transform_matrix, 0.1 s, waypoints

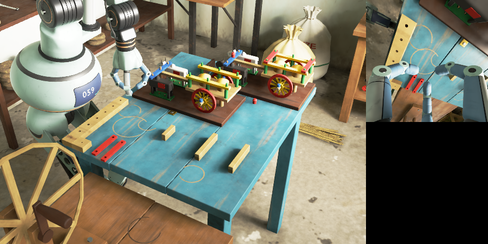R 295 -73 115, 4 -1 -100, 100 0 4, 36, tips 0 -26 132, 22 13 132, -22 13 133. Base. Camera 1051 -1023 849, -41 70 -58, 86 51 -1
matrix: 0.005 0.999 0.035 0.295 1.000 -0.005 -0.014 -0.073 -0.014 0.036 -0.999 0.115; gripper: 0.036; thumb: 0.000 -0.026 0.132; index: 0.022 0.013 0.132; middle: -0.022 0.013 0.133
base: 0.000 0.000 0.000

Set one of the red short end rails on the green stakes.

matrix: 0.015 0.998 0.068 0.298 0.999 -0.012 -0.050 -0.125 -0.049 0.068 -0.996 0.110; thumb: 0.000 -0.027 0.133; index: 0.022 0.014 0.132; middle: -0.022 0.013 0.132
base: 0.001 0.000 0.000
